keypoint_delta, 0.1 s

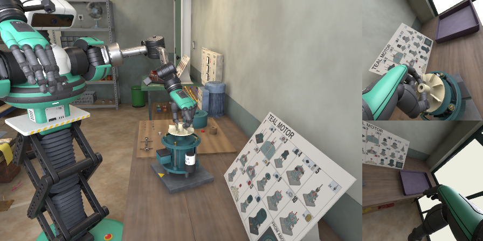R -313 115 550, 0 100 0, 80 0 -60, 96, tips 15 -12 123, 21 106 124, 4 106 125, -13 107 122, -28 104 102. L 5 338 834, 1 100 -3, -66 3 75, 7, tips 17 -31 106, 18 -61 108, 6 -45 63, -10 -42 56, -22 -42 51. Base. Camera 539, 0 35 94, 100 0 0

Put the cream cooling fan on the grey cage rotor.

R500500500r500500500 L500511500505501494496501505t501490495i502513493m500500500r500500500l501500500 B500500500
